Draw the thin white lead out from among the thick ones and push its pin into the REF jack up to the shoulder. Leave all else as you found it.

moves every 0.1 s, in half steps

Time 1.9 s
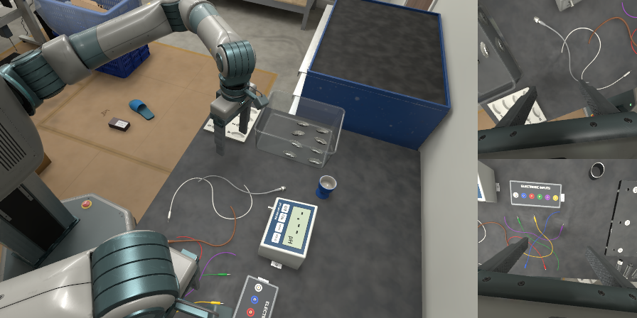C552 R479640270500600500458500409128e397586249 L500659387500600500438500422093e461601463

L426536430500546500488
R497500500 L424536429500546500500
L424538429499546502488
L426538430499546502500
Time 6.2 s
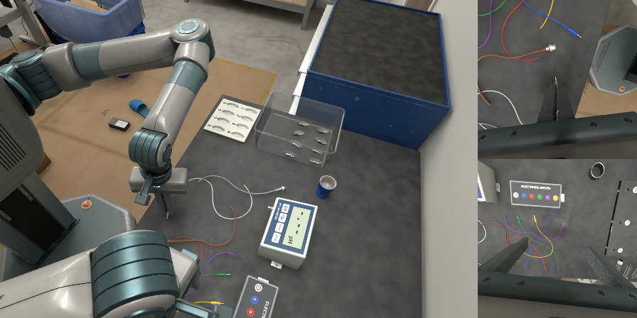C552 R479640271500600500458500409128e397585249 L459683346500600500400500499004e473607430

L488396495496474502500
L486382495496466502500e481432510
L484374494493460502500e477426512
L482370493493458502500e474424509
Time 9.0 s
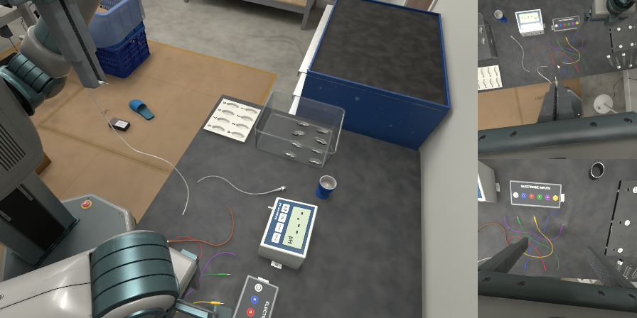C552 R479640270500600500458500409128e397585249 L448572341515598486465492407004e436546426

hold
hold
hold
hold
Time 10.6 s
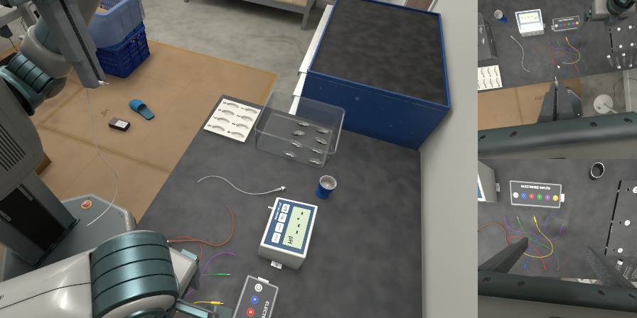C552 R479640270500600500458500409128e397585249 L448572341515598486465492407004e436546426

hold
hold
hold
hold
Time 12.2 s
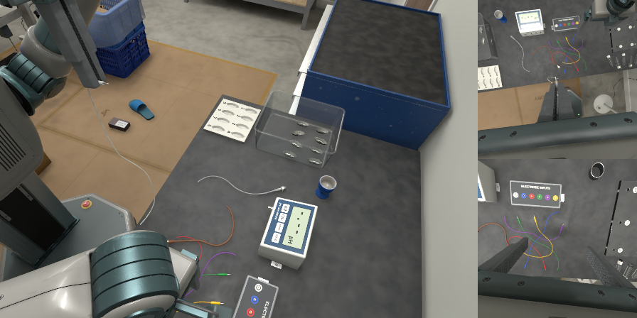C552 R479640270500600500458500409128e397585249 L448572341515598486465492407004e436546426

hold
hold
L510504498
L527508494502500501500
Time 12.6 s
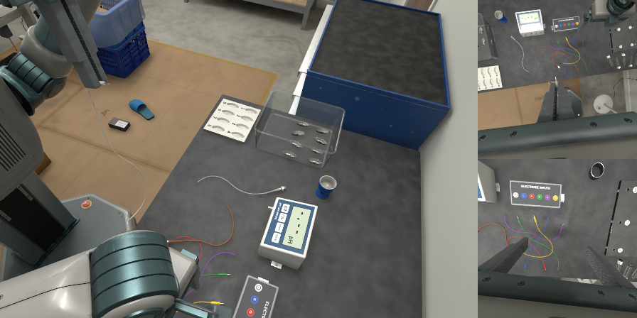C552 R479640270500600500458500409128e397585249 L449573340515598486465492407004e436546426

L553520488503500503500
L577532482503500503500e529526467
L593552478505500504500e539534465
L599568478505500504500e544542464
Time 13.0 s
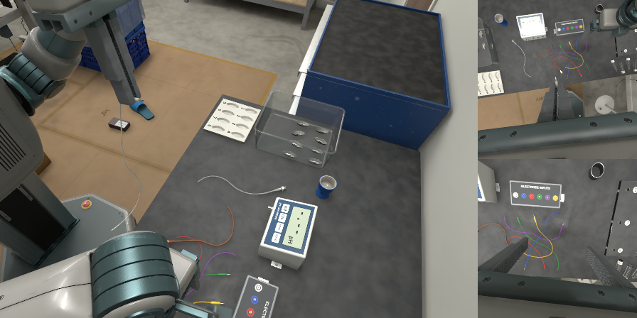C552 R479640270500600500458500409128e397586249 L461577338513598488465493407004e441550421

L594586481505500504500e549548468
L585600481505500504500e551554475
L574610485503500503500e550556482
L563618486503500503500e549558487
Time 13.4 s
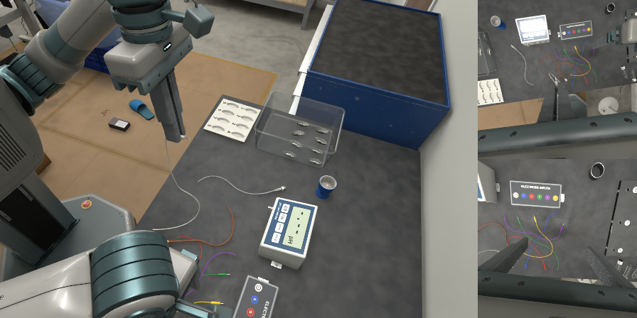C552 R479640270500600500458500409128e397585249 L477594334510599491465495407004e450559417

L552624489505500504500e546560490
L546626490505500504500e545560488
L545628491505500504500e542562489
L545628491505500504500e539564486
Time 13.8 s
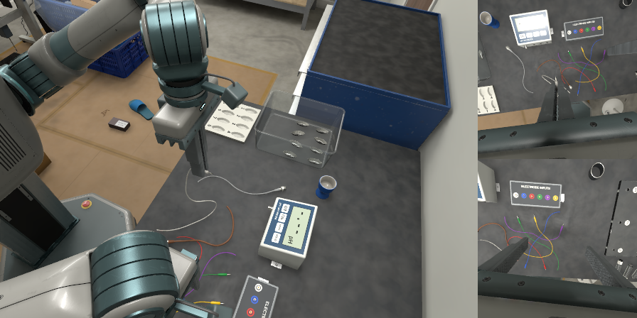C552 R479640270500600500458500409128e397585249 L488619332506600494465497406004e458569416

L545628491e539566483
L543628490503498503500e537566479
L543628490505500504500e534566476
L543628490505500504500e532568472
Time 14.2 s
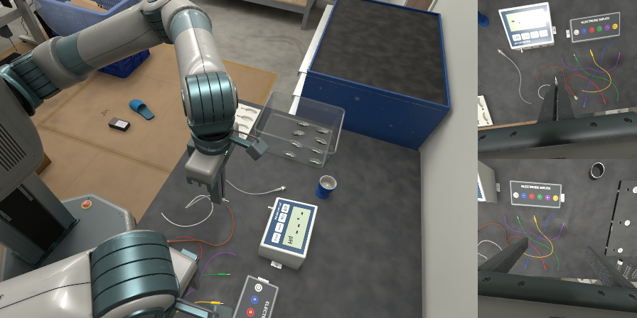C552 R479640271500600500458500409128e397585249 L496641331504600497465498406004e464581414

L545628491505500504500e529570470
L543626490503500503500e526572470
L540618490503500503500e522568466
L535606493503500503500e518562468
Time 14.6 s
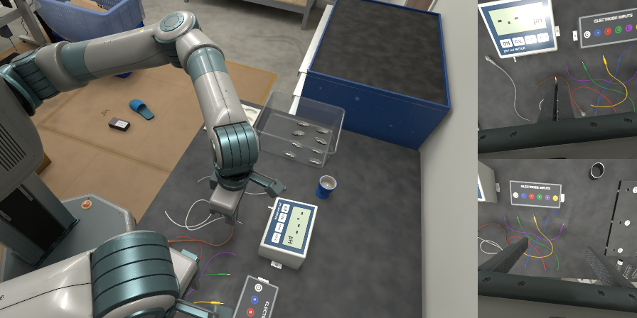C552 R479640270500600500458500409128e397585249 L503661329501600499465499406004e469593409

L527582494
L518556497
L508530499500500500500
hold
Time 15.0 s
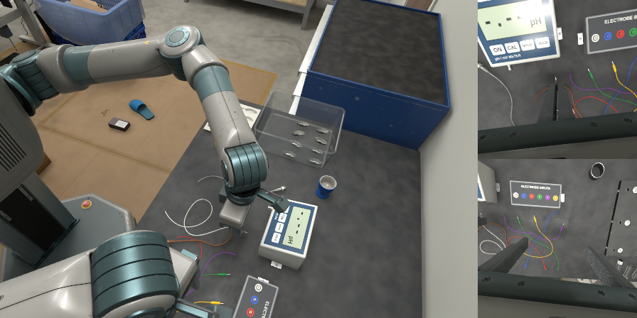C552 R479640270500600500458500409128e397585249 L507672328500600500465500406004e471599406

hold
hold
L508508507
L519516514
L534532527
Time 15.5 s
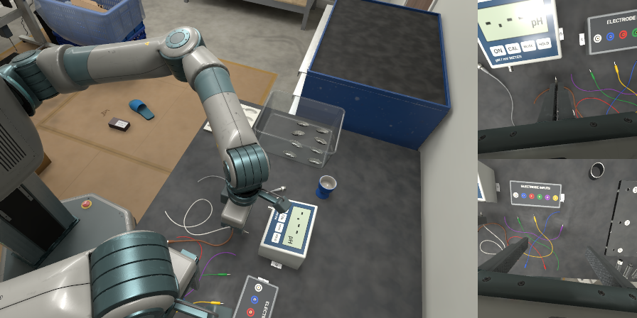C552 R479640270500600500458500409128e397585249 L509674329500600500465500406004e471601406

L546540532
L546536527
L541524514
L523510504
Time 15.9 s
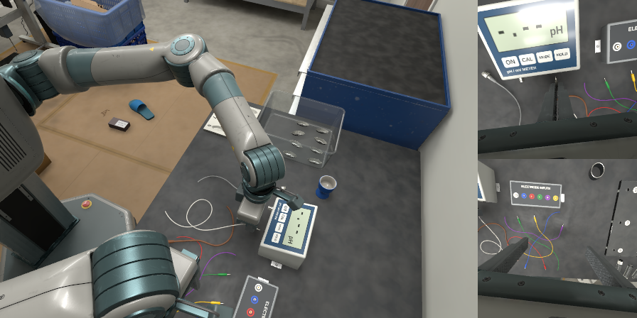C552 R479640271500600500458500409128e397585249 L517680334499600500465500406004e473605407

hold
L500500500
hold
hold
hold
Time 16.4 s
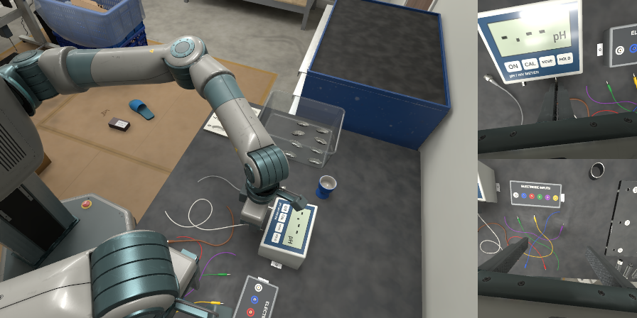C552 R479640270500600500458500409128e397585249 L518680334500600500465500406004e473606406

L500500500
L503500500
L504502498
L505502497
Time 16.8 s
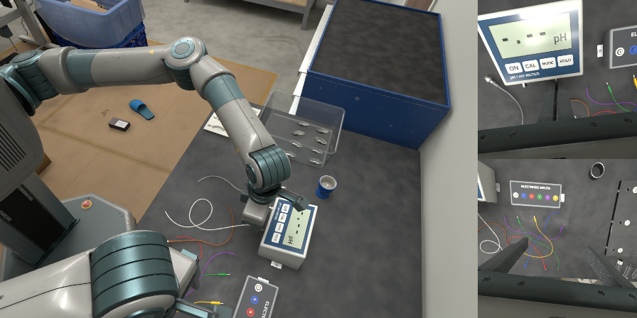C552 R479640270500600500458500409128e397585249 L519680334500600500465500406004e473606406

L507500498
L508500497
L511500496
L512500495
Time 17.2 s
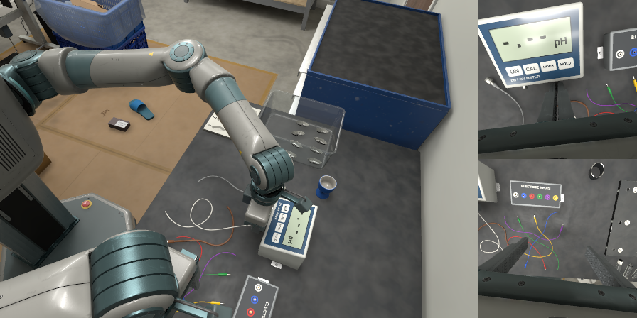C552 R479640270500600500458500409128e397585249 L520680333499600500465500406004e473607404

L514500493
L515500495
hold
hold
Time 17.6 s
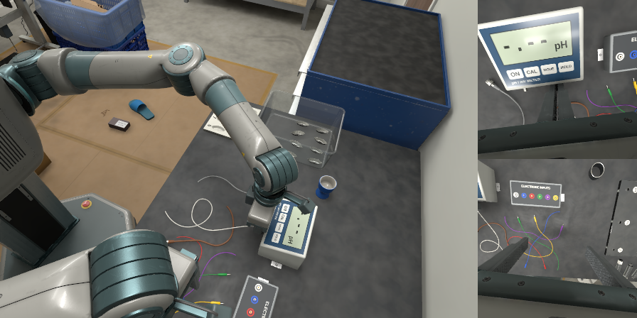C552 R478640271500600500458500409128e397586249 L521680333498600501465500406004e472608402

hold
L504500498
L503500500498500496523
L500500500
hold
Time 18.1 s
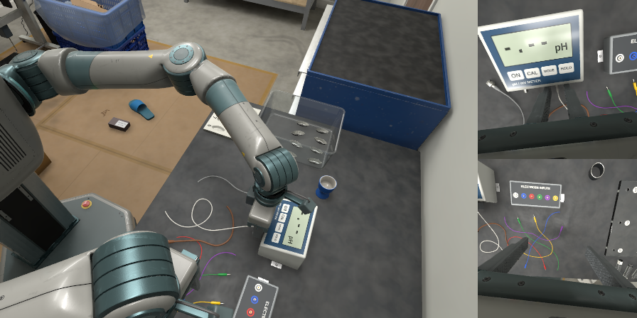C552 R479640270500600500458500409128e397586249 L522680333499600500465500406028e473608402

L496500502
L496498502500500500503
R497500500 L495490503
L490476502500500500506
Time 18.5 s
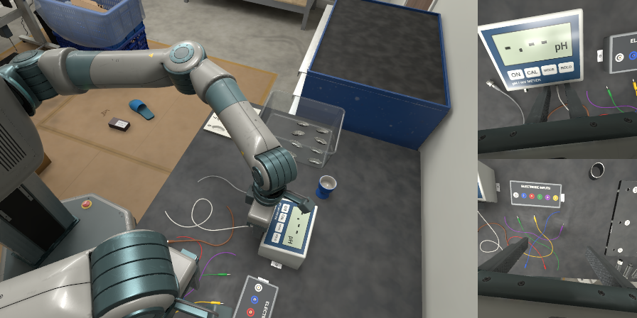C552 R479640270500600500458500409128e397585249 L521680333500600500465500406030e472607403

L481454507
L468434512500500500507
R496500502 L452418519e489446530
L439410524500500500505e486436538
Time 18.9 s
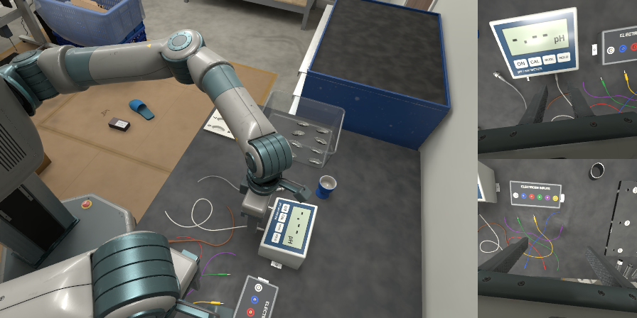C552 R479640270500600500458500409128e397585249 L518671334500600500465500406043e471601407

L436412524
L442422521
L456442517
L470462511
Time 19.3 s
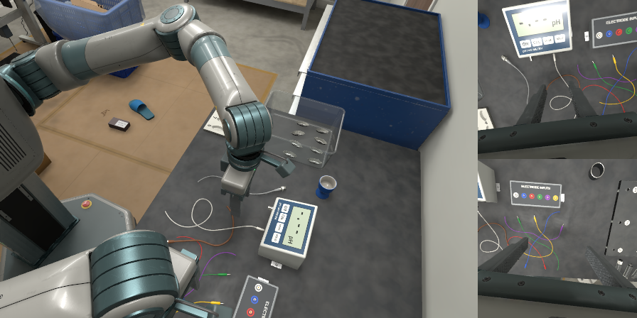C552 R479640270500600500458500409128e397586249 L507655338501600500465500406048e469591415

L482480505
R497502500 L490492502
hold
hold
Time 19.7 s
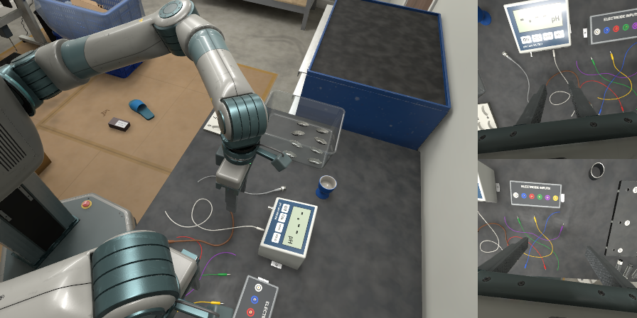C552 R479640270500600500458500409128e397586249 L505653339500600500465500406048e468589416

hold
hold
hold
hold
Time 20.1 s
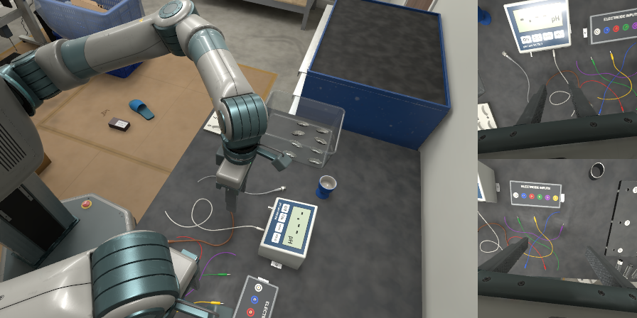C552 R479640270500600500458500409128e397586249 L505653339500600500465500406048e468589416

hold
hold
hold
hold
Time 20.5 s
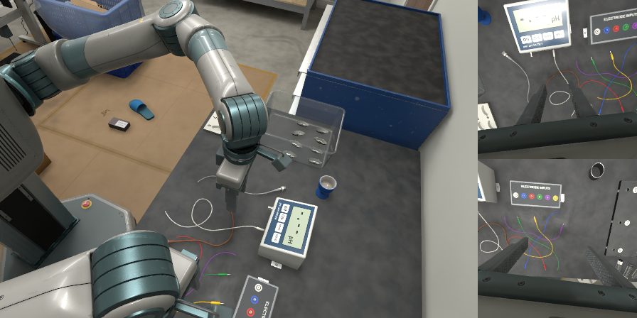C552 R479640270500600500458500409128e397586249 L505653339500600500465500406048e468589416

done
